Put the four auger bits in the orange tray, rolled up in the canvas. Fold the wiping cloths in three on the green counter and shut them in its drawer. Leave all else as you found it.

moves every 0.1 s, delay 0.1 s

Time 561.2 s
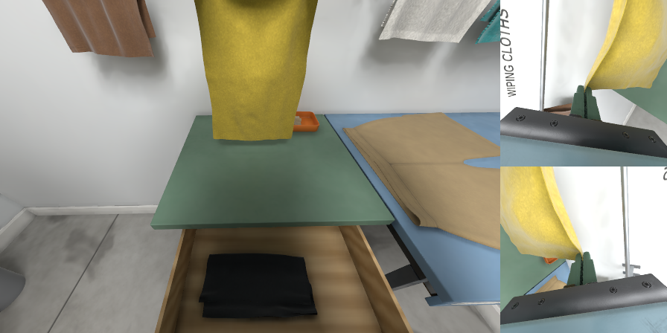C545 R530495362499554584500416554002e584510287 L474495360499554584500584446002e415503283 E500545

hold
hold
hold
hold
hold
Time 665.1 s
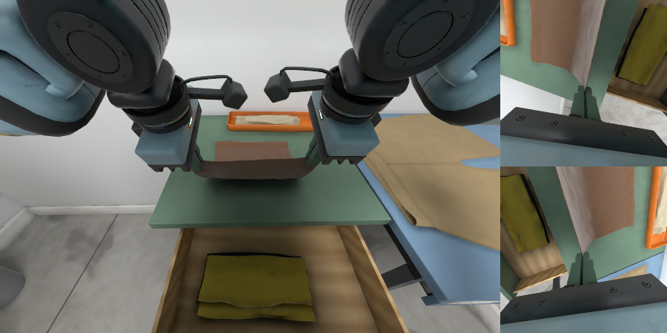C545 R529556307500597526500474597002e603519282 L473559305500597526500526403002e399523284 E500545

R500513488494500500500 L500513488494500500500
R500508492 L500508492
hold
hold
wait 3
R500500497 L500500497
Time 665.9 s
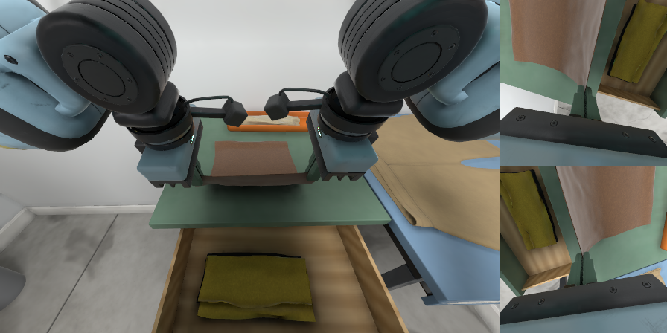C545 R529560304500598521500479598002e603521282 L473562301500598521500521402002e398525284 E500545

R500501493 L500501493
R500501492 L500501491
R500501492 L500500492
R500500492 L499500492
R501500491 L500500492
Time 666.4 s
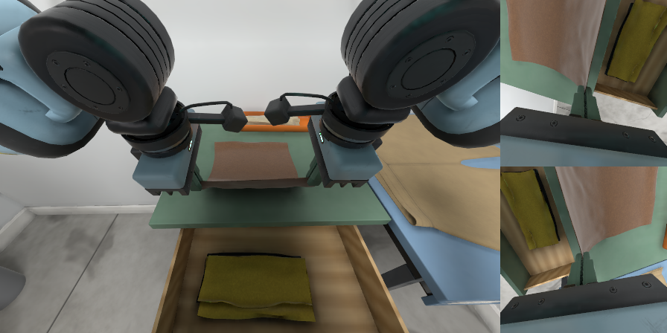C545 R529560300500598521500479598002e603521282 L473562298500598521500521402002e398524284 E500545

R501500491 L500500492
R500501492 L500500491499500501500
R500501492 L500501491
R500501492 L500501492
R500500492 L500500492
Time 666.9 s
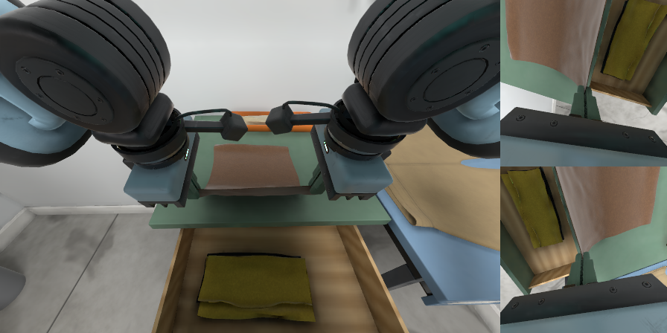C545 R529561296500598521500479598002e604520282 L473563293499598521500521402002e398524284 E500545

R500500492 L500500492
R500500492 L500501492
R501500492 L500501492
R501501492 L500500492
R500501493 L500500492
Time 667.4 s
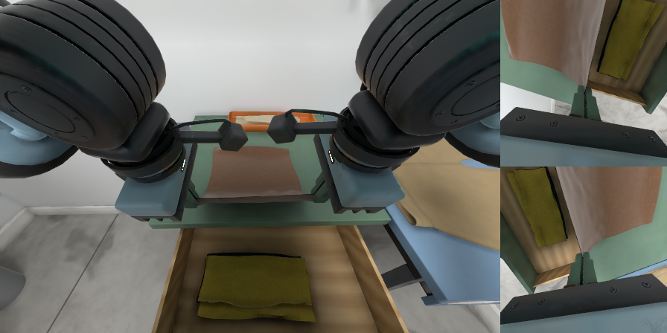C545 R529560292500598521500479598002e604520281 L474563290499598521500521402002e399524284 E500545

R500500495
hold
R500500500
hold
hold
hold
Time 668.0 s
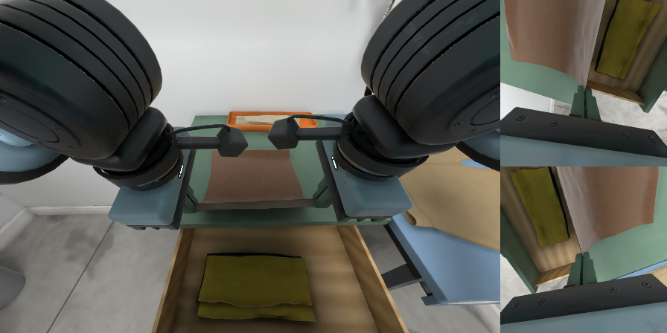C545 R529561290500598521500479598002e604520281 L474563288499598520500520402002e399523284 E500545

R500505501499500500500 L500504500
R500509501498500500500 L500507501498500499500
R500509503498499500500e501503500 L500508503
R500507504498499500500 L500507504497500500500e499503500
R500505505496500500500 L500506505496500500500
